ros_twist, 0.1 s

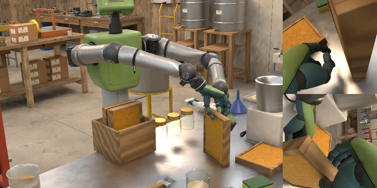R 745 75 1051, 40 -9 -91, 22 97 0, 32, tips 15 22 124, 21 71 125, 4 69 125, -12 70 122, -27 76 110. L 681 144 914, -12 -29 -95, -99 8 10, 0, tips 33 -78 94, 29 -110 121, 5 -40 64, -10 -38 59, -22 -37 55. Camera 1857 -992 1626, -81 51 -30, 54 84 -4

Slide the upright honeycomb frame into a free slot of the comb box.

right_twist: {linear: {x: 0.000, y: 0.000, z: 0.000}, angular: {x: 0.00, y: 0.00, z: 0.00}}
right_gripper: {position: 0.027}
right_thumb: {thumb_x: 0.000, thumb_y: -0.044, thumb_z: 0.001}
right_index: {index_x: 0.000, index_y: -0.014, index_z: 0.000}
right_middle: {middle_x: 0.000, middle_y: -0.016, middle_z: 0.000}
right_ring: {ring_x: 0.000, ring_y: -0.016, ring_z: 0.000}
right_little: {little_x: 0.000, little_y: 0.000, little_z: 0.000}
left_twist: {linear: {x: 0.000, y: 0.000, z: 0.000}, angular: {x: 0.00, y: 0.00, z: 0.00}}
left_gripper: {position: 0.000}
left_thumb: {thumb_x: 0.000, thumb_y: 0.000, thumb_z: 0.000}
left_index: {index_x: 0.000, index_y: 0.000, index_z: 0.000}
left_middle: {middle_x: 0.000, middle_y: 0.000, middle_z: 0.000}
left_ring: {ring_x: 0.000, ring_y: 0.000, ring_z: 0.000}
left_little: {little_x: 0.000, little_y: 0.000, little_z: 0.000}
